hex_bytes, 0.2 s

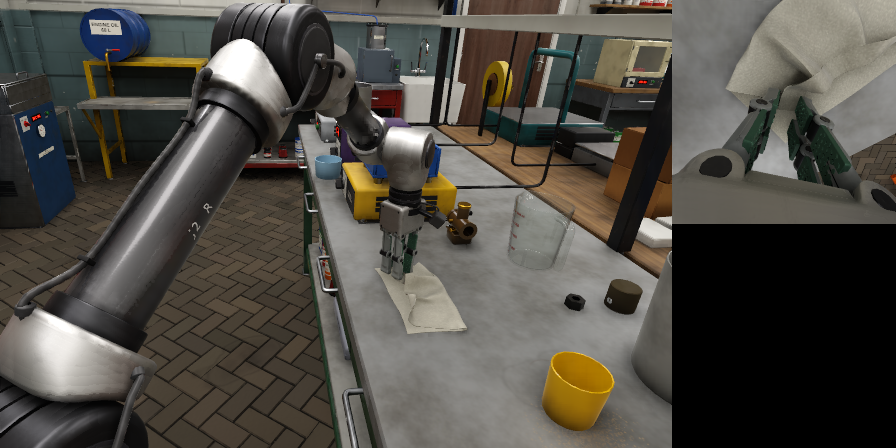R 144 462 778, 0 100 0, -73 0 -69, 22. Camera 1347, 1 43 90, 100 -3 0

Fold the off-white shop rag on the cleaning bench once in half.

801805824800800800CE2
